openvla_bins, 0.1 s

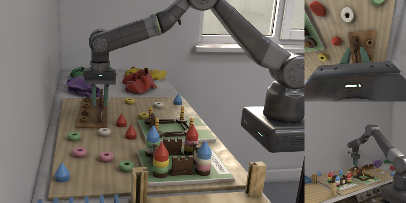R -189 3 1341, -4 95 30, -99 -1 -11, 30. Base. Camera 1339, 4 -95 -31

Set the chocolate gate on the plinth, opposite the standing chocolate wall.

128 128 129 128 128 128 69 128 128 128
